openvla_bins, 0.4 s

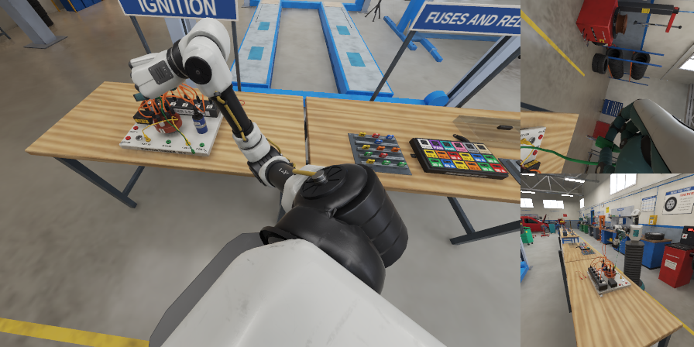R -283 -215 457, -60 -19 78, -71 58 -40, 2, tips 18 34 106, 18 57 108, 6 45 62, -10 43 56, -22 42 51. Base. Head -50 55. Camera 664, 1 -56 -83

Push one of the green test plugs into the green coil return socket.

123 128 129 128 129 128 0 128 128 128 128 128 128 128 128 128 128 128 128 128 128 128 127 96 106 128 128
